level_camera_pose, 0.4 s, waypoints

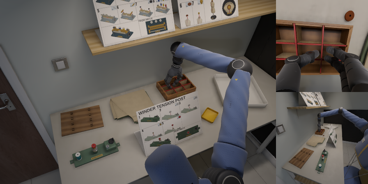R 268 1114 1176, -6 100 -3, -92 -7 -40, 17, tips 0 -20 176, 15 22 178, -15 18 178. Base. Camera 1184, 0 71 70, 100 0 0
R567778544494600497408493460017t500500500i500500500m500500500 B500500500

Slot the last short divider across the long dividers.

R566768531499600499408499460017i500497500
